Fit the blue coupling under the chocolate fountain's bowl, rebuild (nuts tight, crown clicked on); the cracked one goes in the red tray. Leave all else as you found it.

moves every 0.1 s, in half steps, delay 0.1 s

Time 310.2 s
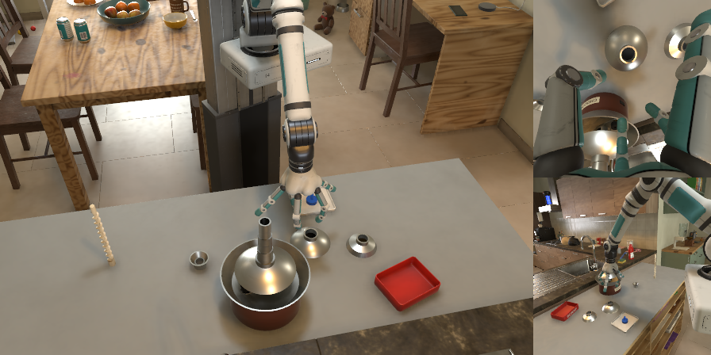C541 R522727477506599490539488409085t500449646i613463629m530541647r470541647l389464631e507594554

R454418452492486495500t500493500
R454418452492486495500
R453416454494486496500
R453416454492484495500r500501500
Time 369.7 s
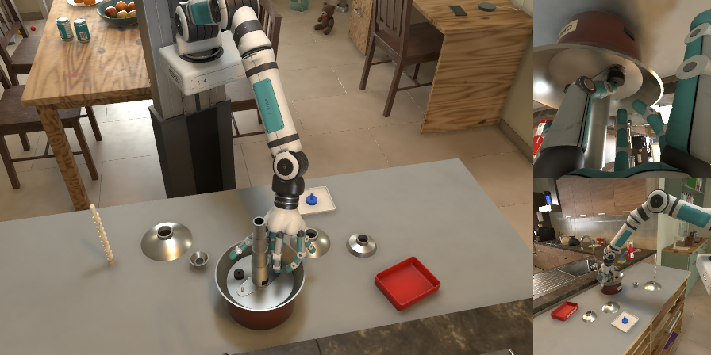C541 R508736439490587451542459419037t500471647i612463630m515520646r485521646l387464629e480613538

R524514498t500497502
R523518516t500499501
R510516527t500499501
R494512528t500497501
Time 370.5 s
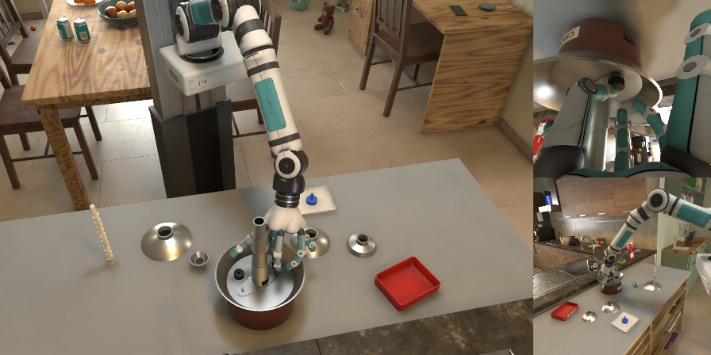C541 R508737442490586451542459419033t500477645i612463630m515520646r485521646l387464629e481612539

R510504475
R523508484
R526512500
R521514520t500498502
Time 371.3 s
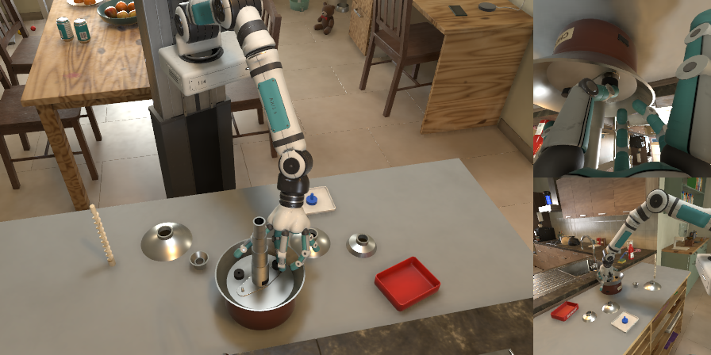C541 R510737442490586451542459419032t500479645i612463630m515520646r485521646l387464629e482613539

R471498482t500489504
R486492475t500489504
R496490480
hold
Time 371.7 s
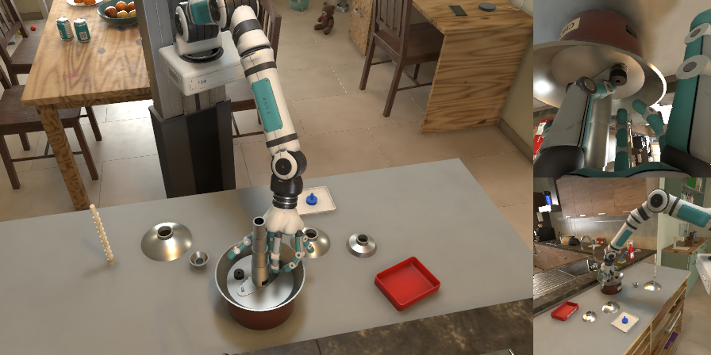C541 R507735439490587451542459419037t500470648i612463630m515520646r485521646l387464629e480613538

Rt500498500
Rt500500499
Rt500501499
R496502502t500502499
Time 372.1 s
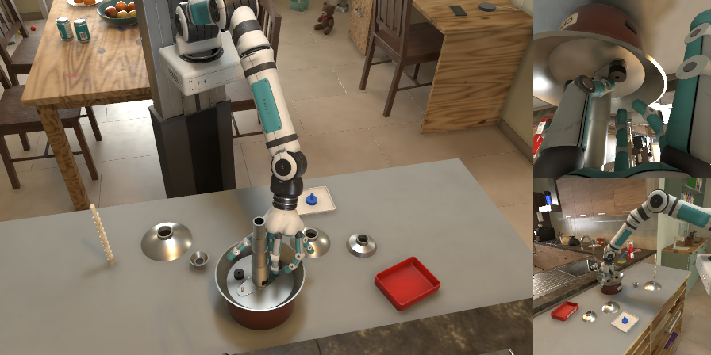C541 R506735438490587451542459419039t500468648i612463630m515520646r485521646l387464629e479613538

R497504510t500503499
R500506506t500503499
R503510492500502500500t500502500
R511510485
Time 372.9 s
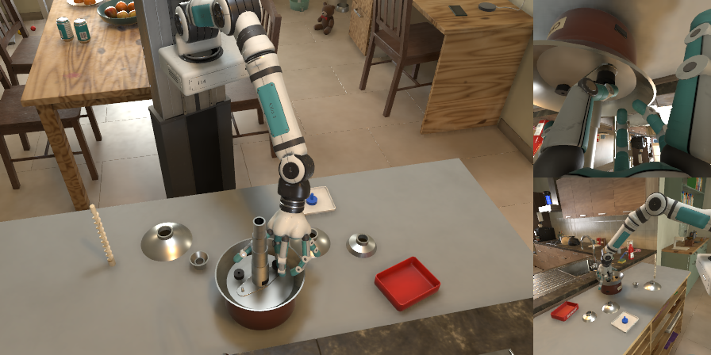C541 R511737438489587451541459418032t500478645i612463630m515520646r485521646l387464629e482616537

R480500528t500494503
R467500515t500491503
R464500495t500490504
R476500478t500490504
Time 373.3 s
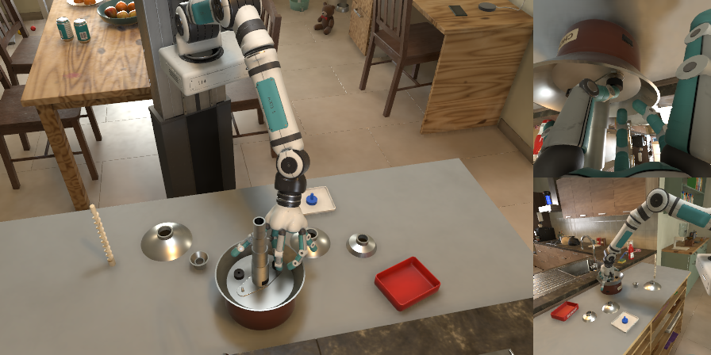C541 R508737442489586450541459419032t500479645i612463630m515520646r485521646l387464629e481612539

R494502469t500490503
R512504475t500491503
R523508486t500493503
R526512504
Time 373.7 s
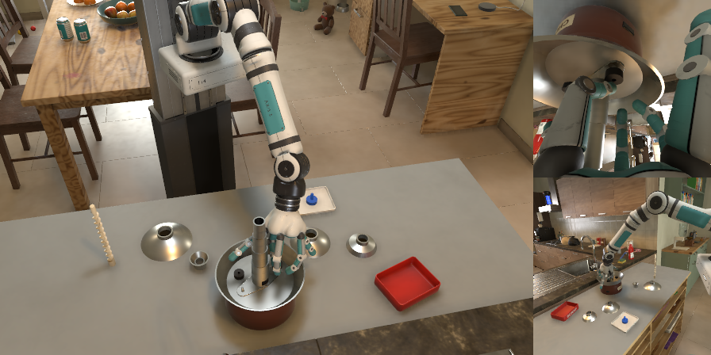C541 R507736438489587451541459418036t500473646i612463630m515520646r485521646l387464629e480615537

R519512520
R500508530
R480506528
R465504513
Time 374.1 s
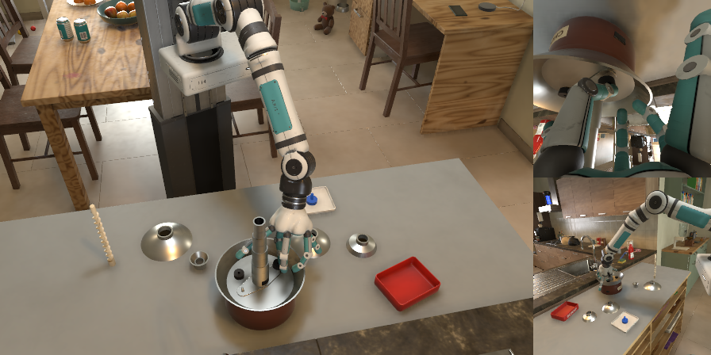C541 R511737441489586451541459419033t500477646i612463630m515520646r485521646l387464629e483614538

R462504493
R472500480t500490503
R486492475t500489503
R496492480t500490503
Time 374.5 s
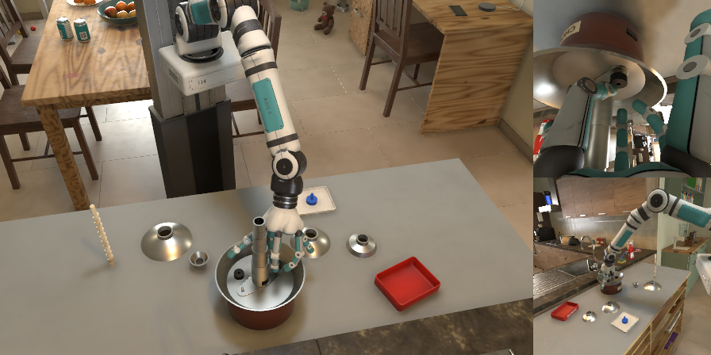C541 R506736440489586451541459419034t500476646i612463630m515520646r485521646l387464629e480613538

R497494490
Rt500499501
hold
Rt500503500
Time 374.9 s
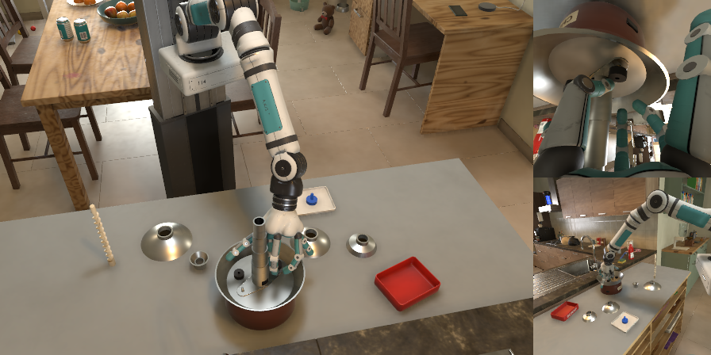C541 R506735438489586451541459418039t500468648i612463630m515520646r485521646l387464629e479613538

Rt500503499
Rt500504499
R496500500t500504498
Rt500503499
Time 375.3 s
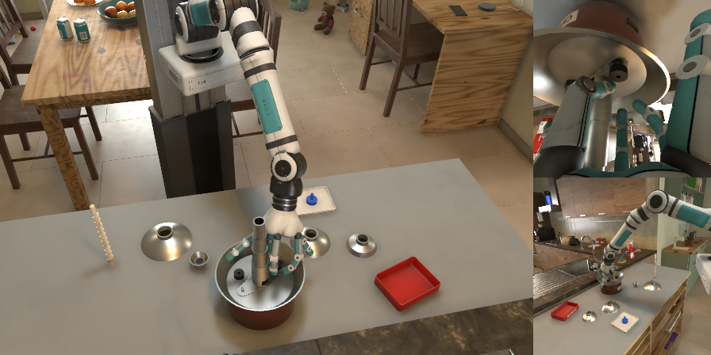C541 R506735437489586451541459419037t500472648i612463630m515520646r485521646l387464629e479613537

hold
hold
R500496506508498501500t500502499m500499500
R499494510516496503500t500505498i499501501m498497499r502497499l503501502
R499496514524496506500t500502499i500500499m500499500r500499500l500499500
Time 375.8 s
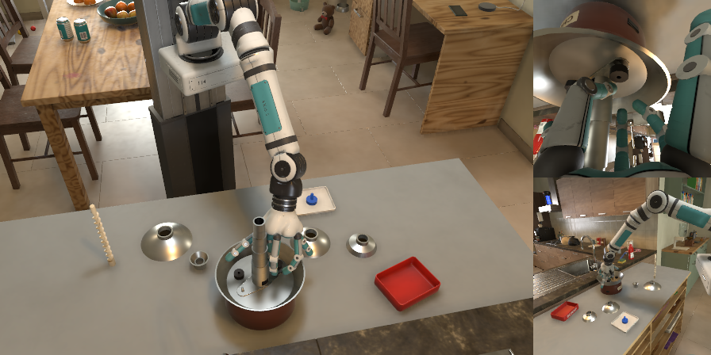C541 R506735438489587453542461418035t500474647i612463630m515520646r485521646l387464629e479614537

R499500518530494506500t500503499i499501501m498498499r502498499l501500501
R500502520532494505500t500498501i501500499m501501501r499501501l498499499
R500506520530494504500
R501514518526494504500r499501501
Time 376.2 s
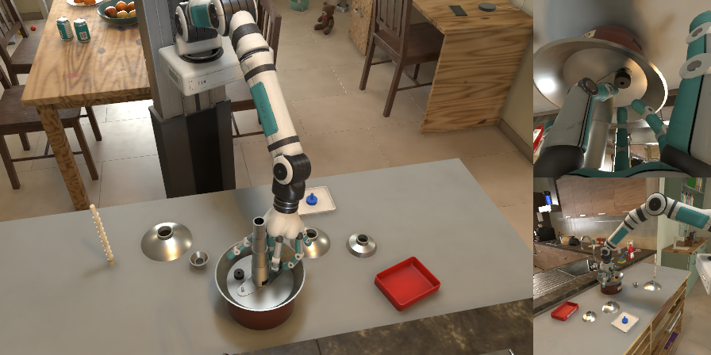C541 R506736442487595471546480414030t500477645i612464630m514519646r486519646l388463630e479617536

R501518512520496504500
R499524508
R498524504
R498514502
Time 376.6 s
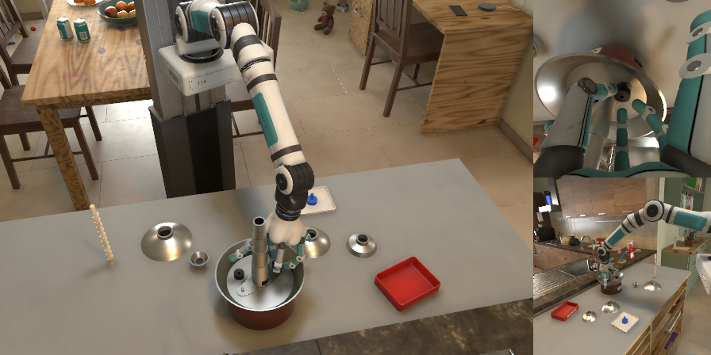C541 R506739444486598484549493413033t500475646i612464630m515520647r485520647l389464630e480623533

hold
hold
Rt500501500m499499500r501499500
Rt500504500m497496500r503496500
hold
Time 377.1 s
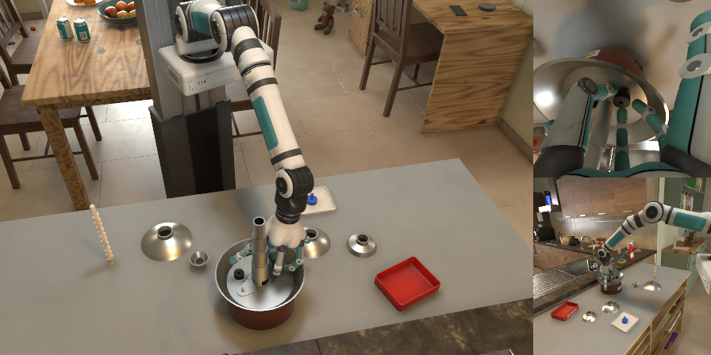C541 R506742445486598484549493413032t500476646i612464630m514519647r486520647l389464631e480624532

Rt500504500m497496500r503496500
Rt500504500m497497500r503496500
Rt500502499m499498499r501498499l499500499
Rt500505497i497501503m497496497r503496497l501500500
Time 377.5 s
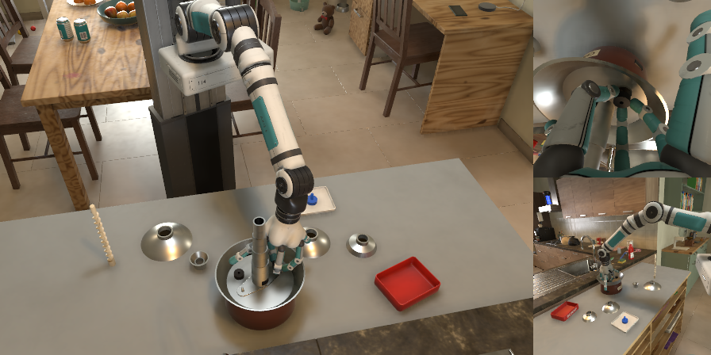C541 R506742445486598484549493413024t500479647i612464630m512516647r488516647l389464631e480624532

Rt500508495i494502505m495494495r504494495l504501503
Rr504495496l506502505
R498496502500494500500i494502505m496494497r504495497l505502504
R498492502500488500500i494502505l503501503
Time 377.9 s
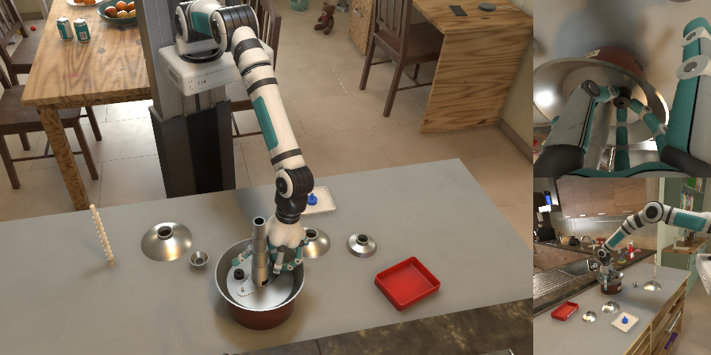C541 R506742445486598484549493413022t500480646i608465633m511515646r488515646l395466636e480624532

R498492502500488500500i494502504l502501501
R496494502500490500500i494502504l501500500
Ri494502504l502501501
Ri493502504l505502503
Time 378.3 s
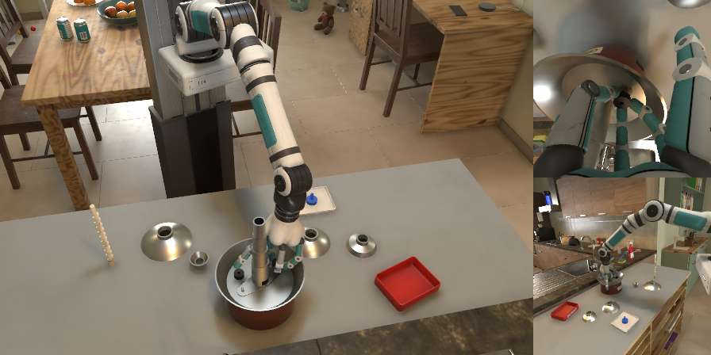C541 R506741445487598483556493418022t500480646i600468639m511515646r489515646l400467640e479623533

Ri493502504l506502504
Ri493502504
R498496502i494502503l504501502
R496490504500492498500
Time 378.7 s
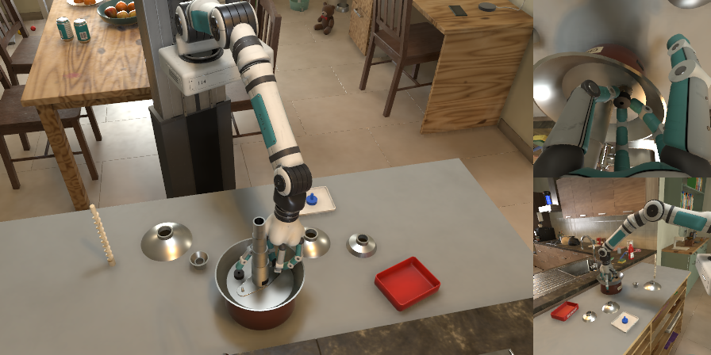C541 R506741445487598483556493418022t500480646i592470644m511515646r489515646l406469643e479623533

R493484508502484498500
R487490511502476498500l502501500
R483498513502470498500
R481502511502466500500l503501501
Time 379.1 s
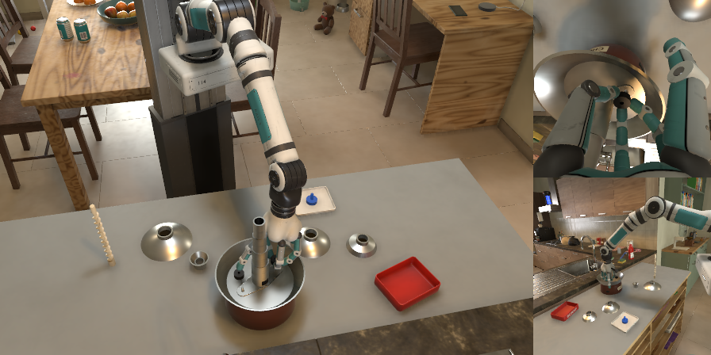C541 R505739446490598483565493424022t500480646i589471645m511515646r489515646l408470644e478619534

R483502511502466500500
R483502511502466498500
R481500511502466498500
R479502508502466498500
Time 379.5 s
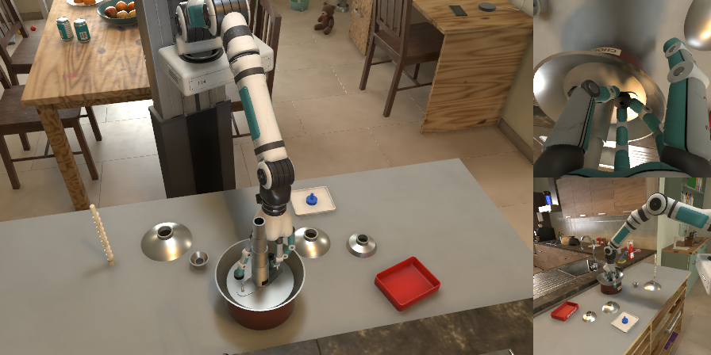C541 R501740448496598482584494446022t500480646i589471645m511515646r489515646l411471645e475616534

R479502506502466498500
R482502505502466500500
R482502505502468500500
R484502503502472500500
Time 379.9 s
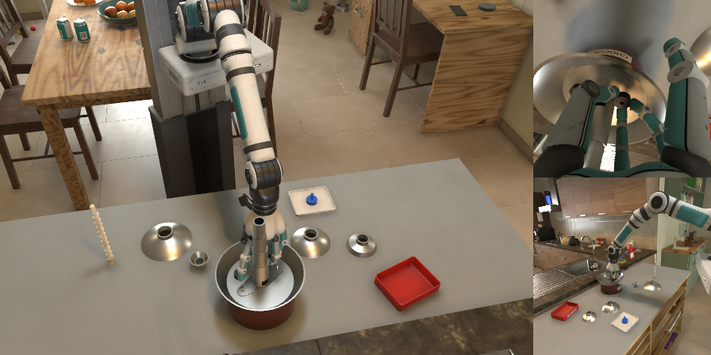C541 R498741449500599483594494467022t500480646i589471645m511515646r489515646l411471645e472614534

R486506503502478500500
R492512503
R496516502
R498510502498500500500t500507497m495493496r505496498
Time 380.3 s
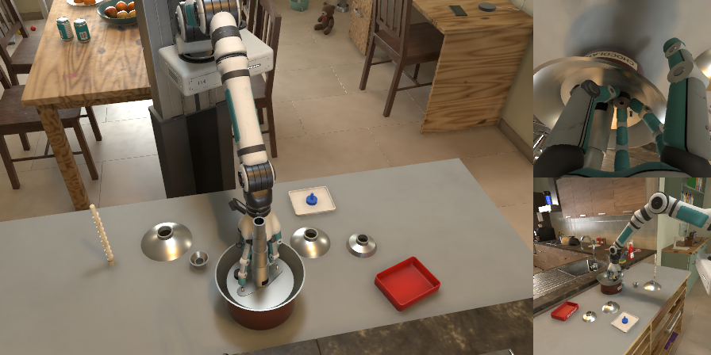C541 R496743450503599485598494482022t500480646i589471645m511515646r489515646l411471645e470614533

hold
hold
R500498502
hold
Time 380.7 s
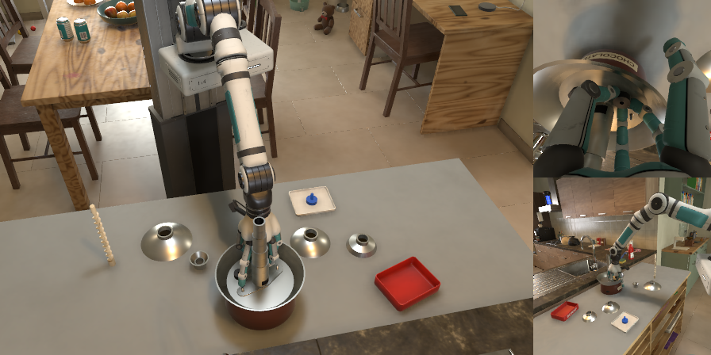C541 R496744450503599484598494482022t500480646i589471645m511515646r489515646l411471645e470615533

hold
Rt500504498m498497498r502498498
Rt500501500m499500500r500500501
Rt500499500m500501500r500501500
Rt500499500m500501500r500501500
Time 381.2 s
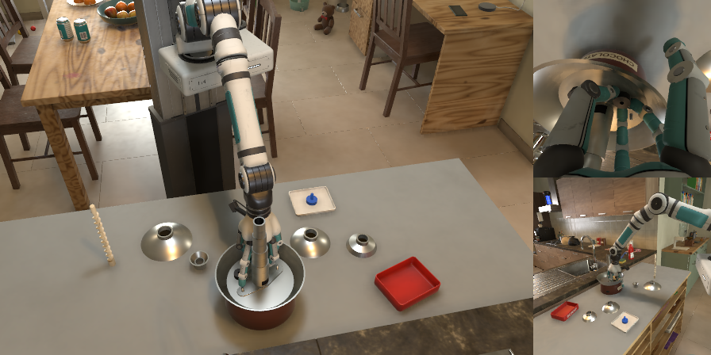C541 R496744450503599484598494482024t500480646i589471645m512516647r488516647l411471645e470615533

Rt500499499m501501499r500501499
Rt500499500r499501500
Rt500496500m503503500r497503500
Rm502503500
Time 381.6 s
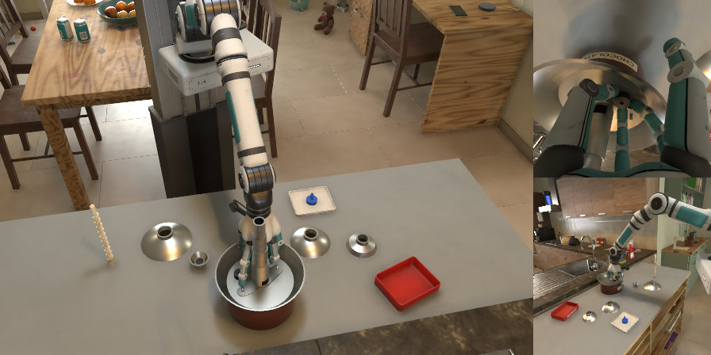C541 R496744450503599484598494482027t500478646i589471645m513517646r488517646l411471645e470615533

Ri510497495m502503500r498503500l490497495
Ri516495491m501502500l487496492
Ri516495490r499502500l487496492
Ri512496491r499501500l487496491
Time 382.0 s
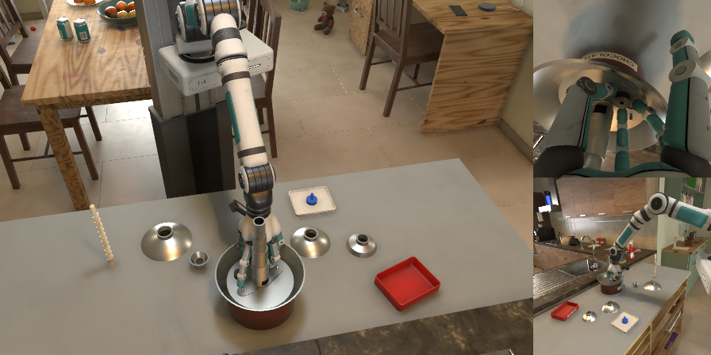C541 R496744450503599484598494482034t500475646i600467639m515520646r486520647l402468640e470615533

Ri509497493
Ri507498494l493498495
Rl494498495
R498484502
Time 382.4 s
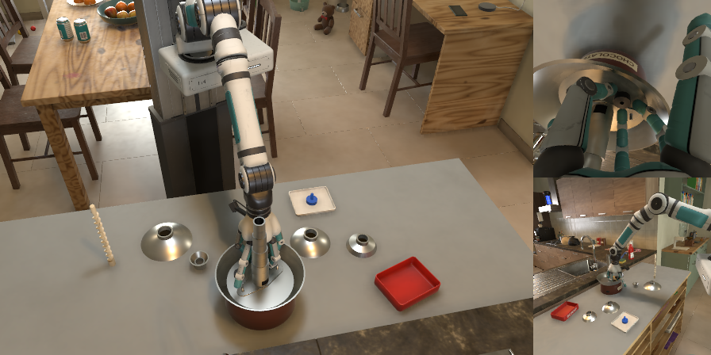C541 R496744450503599484598494482035t500475646i611464631m515520646r485521647l391465633e470615533

R498456502
R498428502
R498406500
R498394502
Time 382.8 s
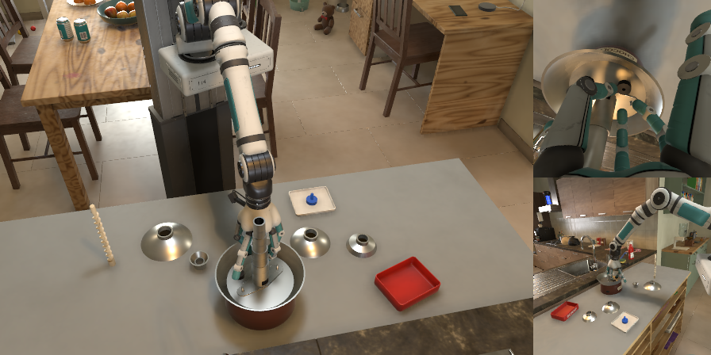C541 R496736450503599484598494482035t500475646i612464630m515520646r485521647l388464630e469609536

R500392502
R500392500
R498392500502502498500
R498392496504514498500t500496500m503504500r498503500
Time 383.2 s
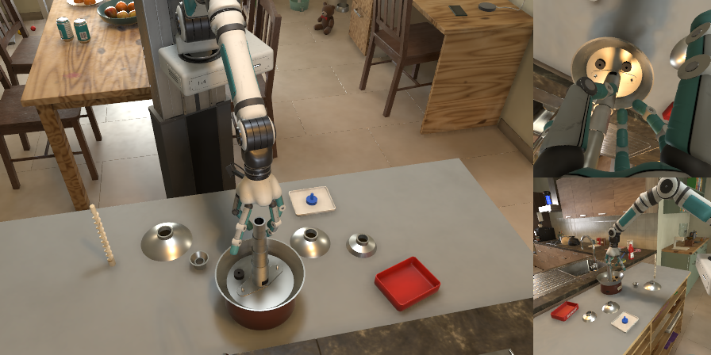C541 R496710450503599484598494482035t500475646i612464630m515520646r485521647l388464630e467598543

R499394488504530496500t500494500m503505500r497504500
R500412480506544494500
R496440474509558493500
R496468470509568493500
